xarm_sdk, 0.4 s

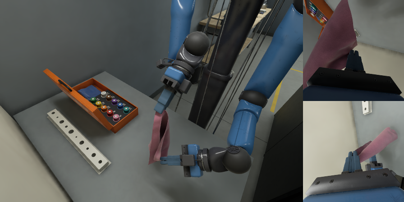R 505 -4 371, 72 -1 -69, -69 1 -72, 2. L 552 70 193, 40 -78 -48, 68 60 -42, 1. Base. Camera 774 164 701, -58 -44 -69, -63 77 4
right.set_servo_cartesian([504.9, -3.7, 370.7, -133.8, 0.0, -90.5])
right.set_gripper_position(16)
left.set_servo_cartesian([551.6, 70.0, 192.6, -139.0, 50.4, 165.3])
left.set_gripper_position(14)
base.move(0.0, 0.0, 0.0)

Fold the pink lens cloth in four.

right.set_servo_cartesian([502.7, -1.8, 358.3, -136.7, 0.0, -90.5])
right.set_gripper_position(0)
left.set_servo_cartesian([543.5, 95.7, 202.2, -156.5, 49.1, 146.7])
left.set_gripper_position(0)
base.move(0.0, 0.1, 0.0)
